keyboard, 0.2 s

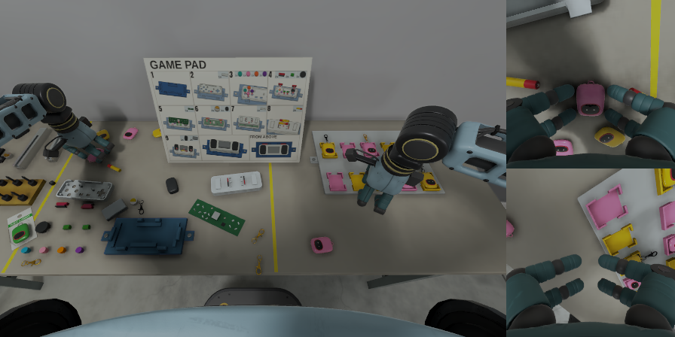R 281 471 246, 6 100 7, 47 -9 88, 18, tips 18 -18 108, 19 17 108, -19 17 108, -19 -17 108. L -485 543 409, 0 100 -1, -96 0 29, 38, tips 19 27 111, 19 -27 111, -19 -27 111, -19 27 111. Base. Head 0 56. Camera 1318, 0 83 56, 100 0 0

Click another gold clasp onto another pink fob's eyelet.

R> a54 s17 q16 l1 x2 thumb 0 2 -1 index 0 -2 -1 middle 0 -1 0 ring 0 1 0
